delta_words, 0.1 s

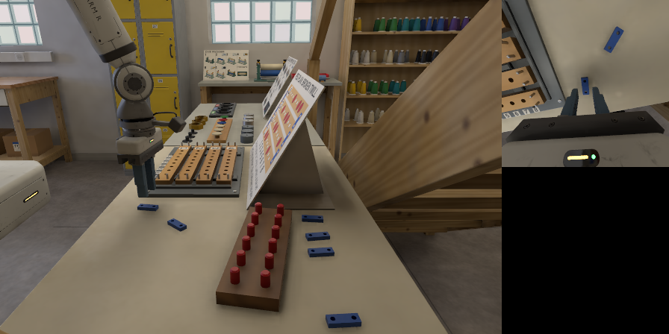R -227 296 671, 0 100 0, -17 1 -99, 27. Camera 348, 0 35 94, 100 1 0

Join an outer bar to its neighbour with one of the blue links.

R down 3 tipaway 0
